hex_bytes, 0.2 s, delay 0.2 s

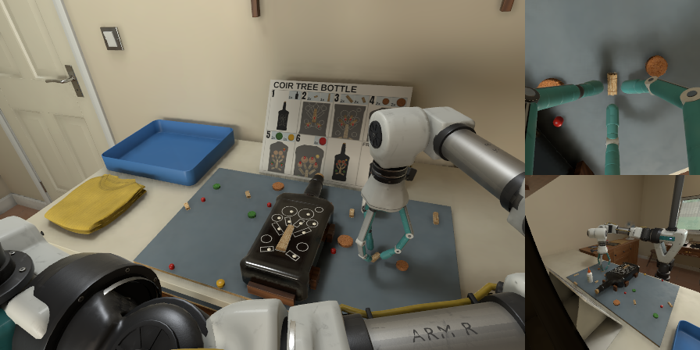R 206 542 482, 0 100 0, 14 0 -99, 24, tips 0 -18 200, 16 9 200, -16 9 199. Camera 576, -4 55 83, 100 7 0

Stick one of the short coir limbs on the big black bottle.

7FC7FF80A800800800DCB800800800800800800800800800
